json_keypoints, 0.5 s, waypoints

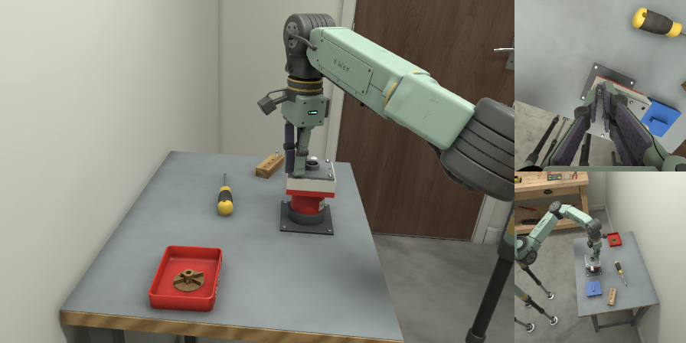R 662 -96 139, 0 0 -100, 23 -97 0, 8. Base. Camera 820 630 473, -10 -90 -43, -100 9 4
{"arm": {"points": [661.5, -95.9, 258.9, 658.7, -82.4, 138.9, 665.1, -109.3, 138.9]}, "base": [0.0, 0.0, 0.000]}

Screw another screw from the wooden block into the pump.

{"arm": {"points": [665.4, -89.9, 257.8, 676.2, -82.1, 137.9, 655.0, -96.5, 137.8]}, "base": [-0.1, 0.1, 0.000]}
